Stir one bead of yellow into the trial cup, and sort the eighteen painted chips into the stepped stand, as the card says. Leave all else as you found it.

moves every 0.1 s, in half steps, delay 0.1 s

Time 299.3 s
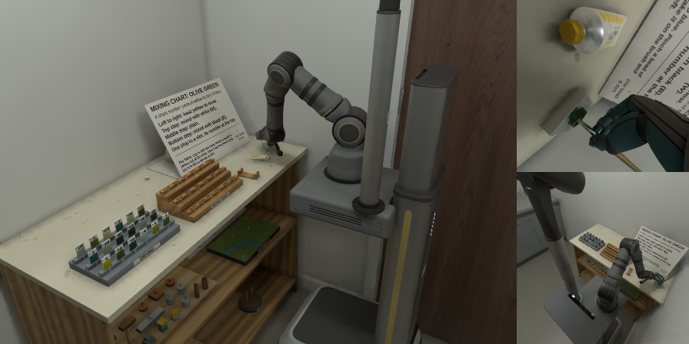C528 R509672652543531585410514541005t512531605i517547606m503549605e520583565

R491500511
R484498503
R486498494
R490498488
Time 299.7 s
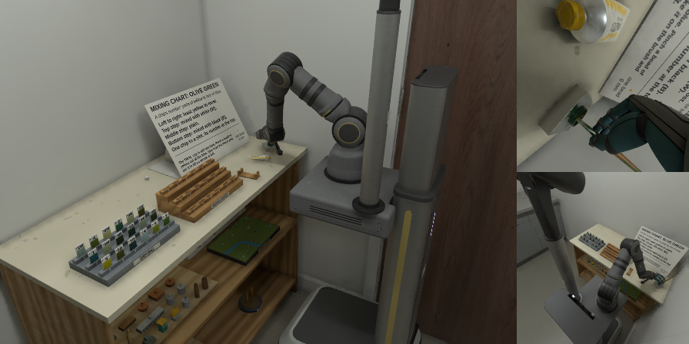C528 R508673654543531584410514541004t512531605i517547606m503549605e519584565

R501500489
R510500491
R516500499
R516500505
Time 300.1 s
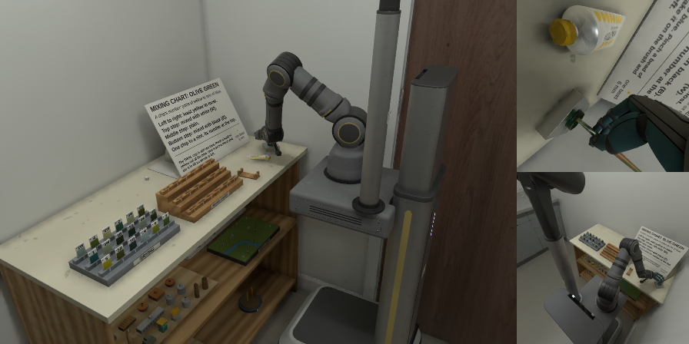C528 R508672652543531585410514541004t512531605i517547606m503549605e520583564

R510500514
R500500515
R491500511
R484500503
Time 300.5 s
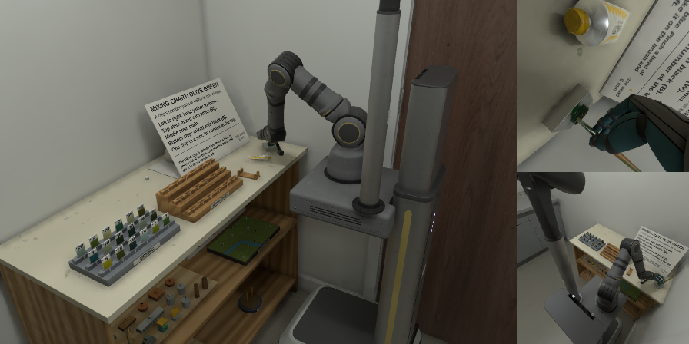C528 R509673653543531585410514541005t512531605i517547606m503549605e520584565

R486498494
R490498488
R500498487
R510500491
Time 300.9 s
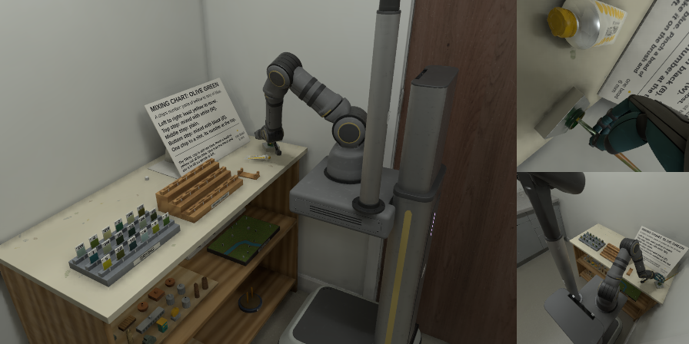C528 R507672653543531584410514541005t512531605i517547606m503549605e519584564

R516500497
R516500505
R510500514
R500500515
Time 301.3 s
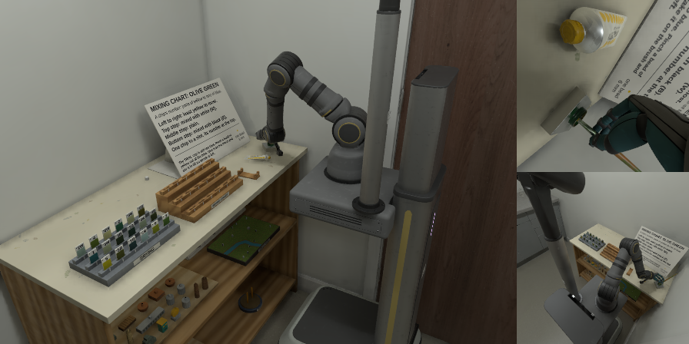C528 R509672652543531585410514541005t512531605i517547606m503549605e520583565

R491500511
R482500503
R484500495
R490500488
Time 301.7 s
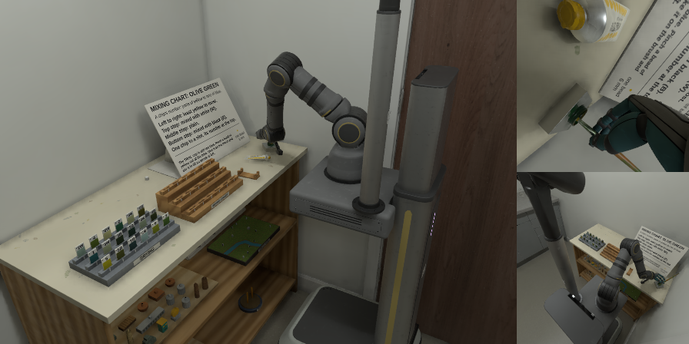C528 R508672654543531584410514541005t512531605i517547606m503549605e519584565

R500498487
R510498491
R516500499
R517500507
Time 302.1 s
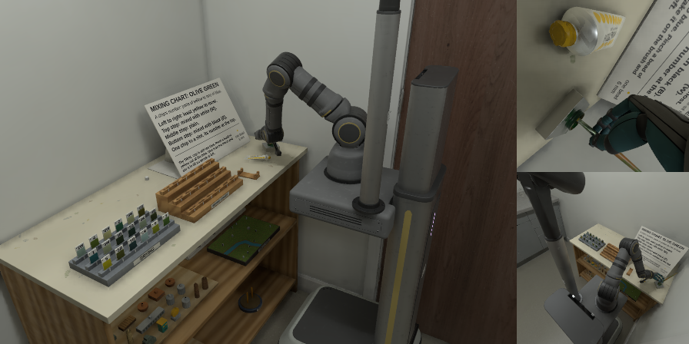C528 R508672652543531585410514541005t512531605i517547606m503549605e519583564

R510500514
R500500515
R490500509
R484500503
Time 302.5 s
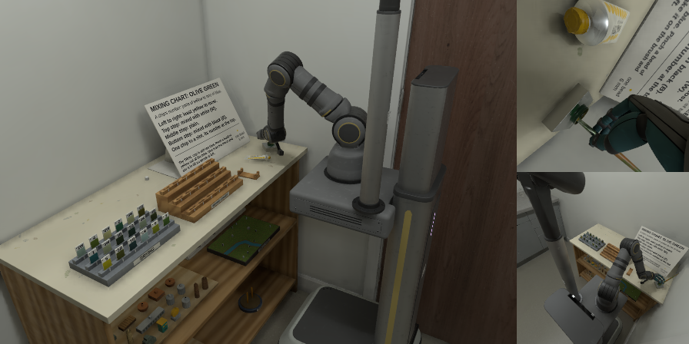C528 R509672653543531585410514541005t512531605i517547606m503549605e520584565

R486498494
R490498488
R500498487
R510500491
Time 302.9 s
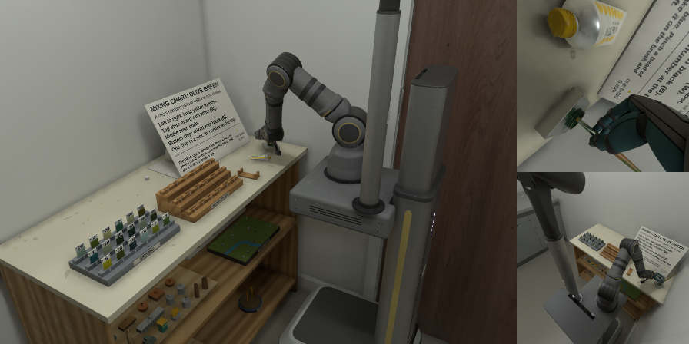C528 R507672652543531584410514541005t512531605i517547606m503549605e519584564

R516500499
R517500507
R510500514
R500500515
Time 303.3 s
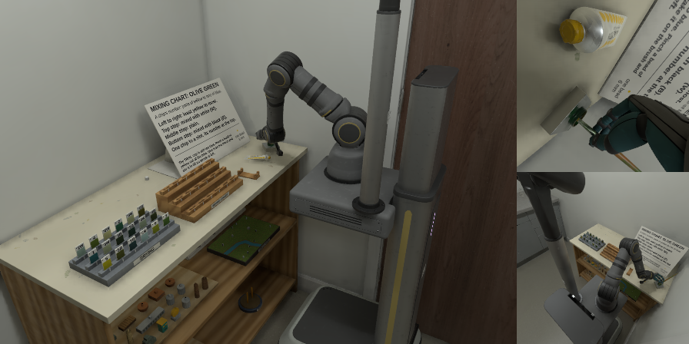C528 R509672652543531584410514541005t512531605i517547606m503549605e520583565

R490500509
R484500503
R484500495
R488500489
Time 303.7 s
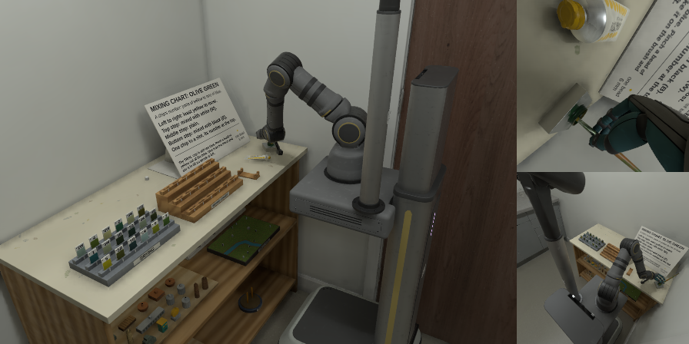C528 R508672653543531584410514541005t512531605i517547606m503549605e519584565

R500498487
R509498489
R511500495
R508500498
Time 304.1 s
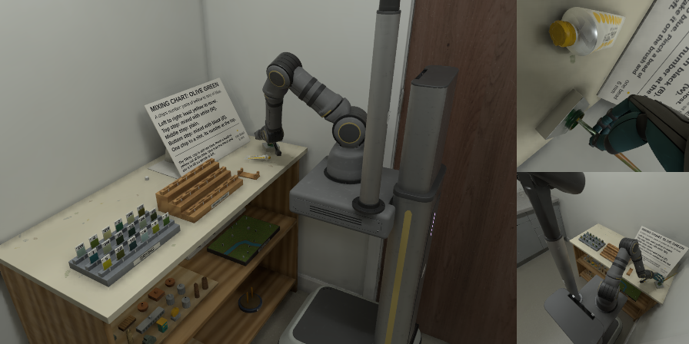C528 R508672651543531584410514541005t512531605i517547606m503549605e519583564

hold
hold
hold
R506500506
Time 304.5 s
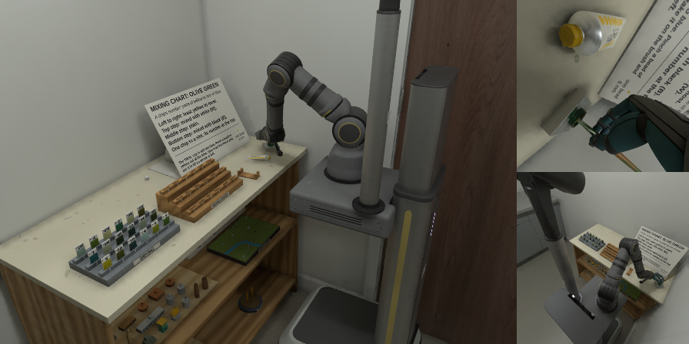C528 R508672651543531585410514541005t512531605i517547606m503549605e519583564

R509502510
R507502515
R500500515
R490500509
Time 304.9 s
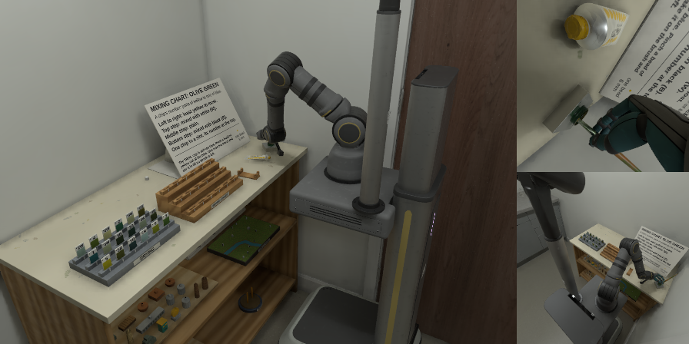C528 R509673653543531584410514541005t512531605i517547606m503549605e519584565

R484498503
R484498495
R488498489
R500500487
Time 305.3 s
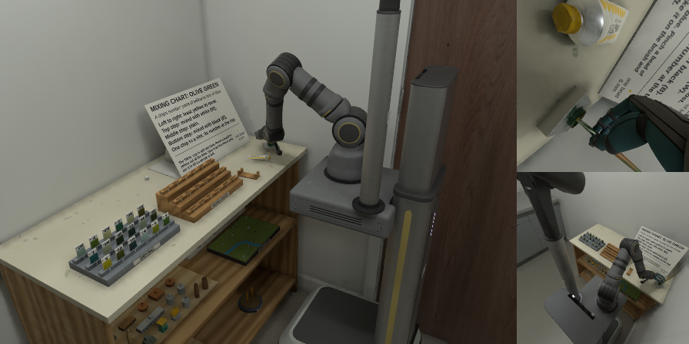C528 R508673653543531584410514541005t512531605i517547606m503549605e519584564

R512500490
R516500499
R517500507
R510500514e506500513
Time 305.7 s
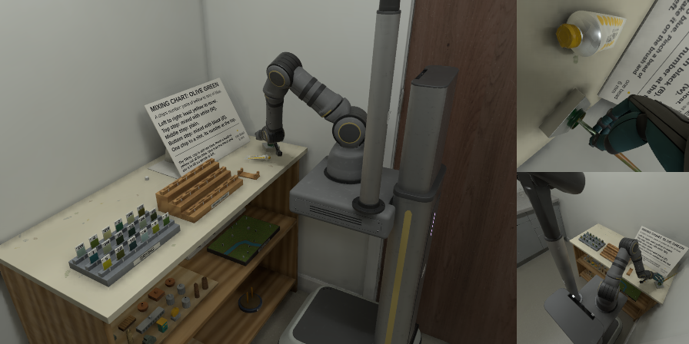C528 R509672652543531585410514541005t512531605i517547606m503549605e519583564

R500500515e504502511
R490500509e500504506
R484498503e498504499
R486500496e496502495
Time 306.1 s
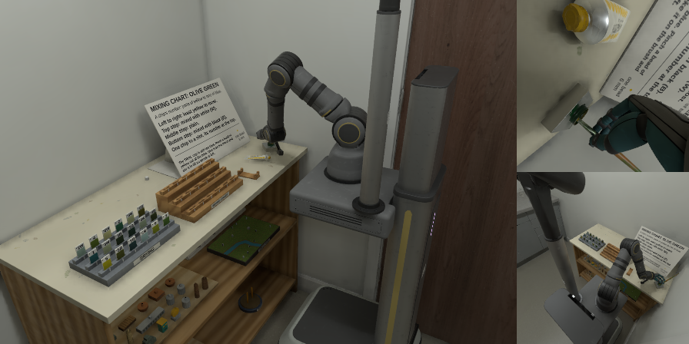C528 R509673653543531584410514541005t512531605i517547606m503549605e520584565

R490498488e498500492
R500498487e500496494
R510500491e503496497
R516500499e503498503
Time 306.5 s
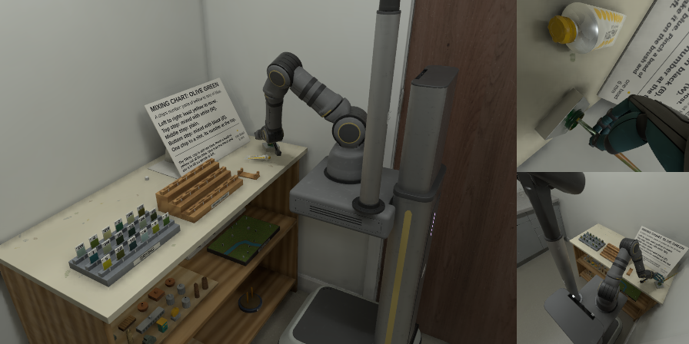C528 R507672652543531584410514541005t512531605i517547606m503549605e519583564

R517500507e504500507
R510500512e502502508
R500500515e500504508
R490500509
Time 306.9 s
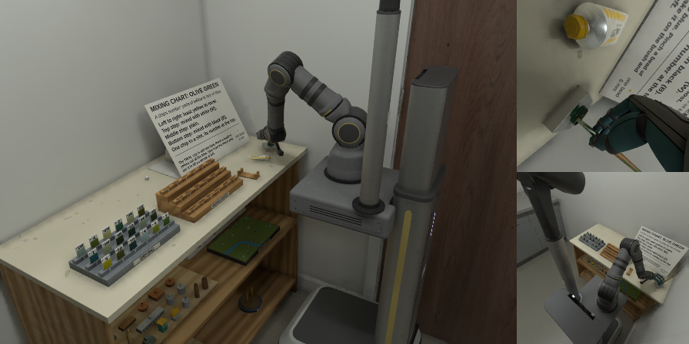C528 R509672652543531585410514541005t512531605i517547606m503549605e520583565

R485500505
R484500495
R490498488
R500498487
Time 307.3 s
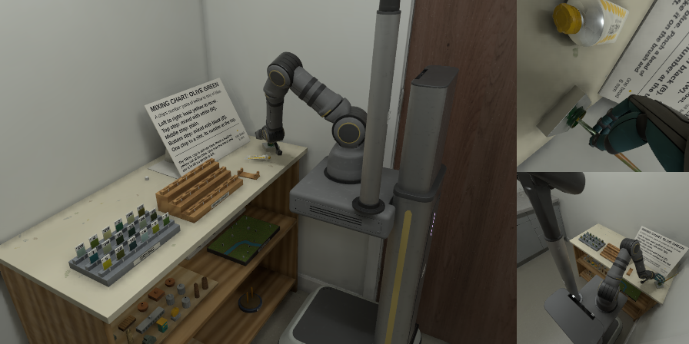C528 R507673653543531584410515541005t512531605i517547606m503549605e519584565

R510498491
R516500499
R516500505
R510500512
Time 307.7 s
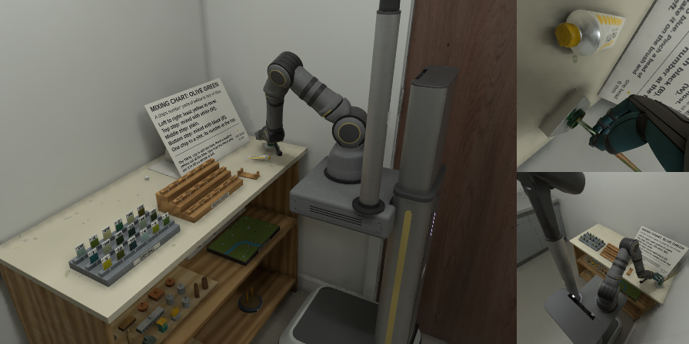C528 R509672652543531585410514541005t512531605i517547606m503549605e520583564

R500500515
R491500511
R485500505
R486500494
